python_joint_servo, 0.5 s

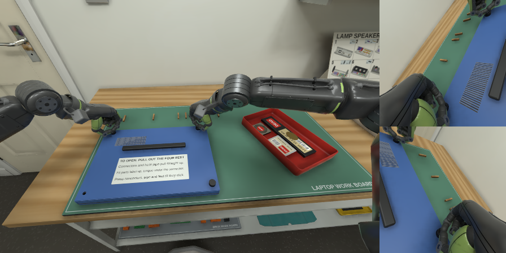R joints 103 43 -102 110 73 -53 43, 499 -92 821, 2 2 -100, 85 53 3, 0, tips 17 40 104, 20 51 105, 6 43 74, -10 41 66, -21 39 60. L joints 81 58 -74 104 83 -62 8, 511 211 822, 1 -1 -100, -79 61 -1, 0, tips 17 -40 106, 19 -51 107, 7 -44 74, -10 -41 66, -22 -39 59. Torso joints 230. Base. Head -7 43. Camera 98 -10 1205, 73 -9 -68, -12 -99 0
right.servo_j([1.794, 0.753, -1.774, 1.921, 1.273, -0.928, 0.751])
right.gripper.move(0.000)
right.move_thumb(0.017, 0.040, 0.104)
right.move_index(0.020, 0.051, 0.105)
right.move_middle(0.006, 0.043, 0.074)
right.move_ring(-0.010, 0.041, 0.066)
right.move_little(-0.021, 0.039, 0.060)
left.servo_j([1.419, 1.017, -1.286, 1.820, 1.447, -1.090, 0.141])
left.gripper.move(0.000)
left.move_thumb(0.017, -0.040, 0.106)
left.move_index(0.019, -0.051, 0.107)
left.move_middle(0.007, -0.044, 0.074)
left.move_ring(-0.010, -0.041, 0.066)
left.move_little(-0.022, -0.039, 0.059)
torso.move(0.230)
base.move(0.000, 0.000, 0.000)
head.move(-0.124, 0.751)

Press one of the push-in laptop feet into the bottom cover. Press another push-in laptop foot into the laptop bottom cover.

right.servo_j([1.848, 0.745, -1.771, 1.911, 1.353, -0.969, 0.720])
right.move_thumb(0.020, 0.053, 0.097)
right.move_index(0.022, 0.041, 0.100)
right.move_middle(0.006, 0.043, 0.071)
right.move_ring(-0.010, 0.041, 0.063)
right.move_little(-0.020, 0.039, 0.057)
left.servo_j([1.483, 1.016, -1.302, 1.819, 1.486, -1.129, 0.145])
left.move_thumb(0.019, -0.056, 0.096)
left.move_index(0.022, -0.037, 0.098)
left.move_middle(0.007, -0.044, 0.071)
left.move_ring(-0.010, -0.041, 0.063)
left.move_little(-0.021, -0.040, 0.056)
torso.move(0.229)
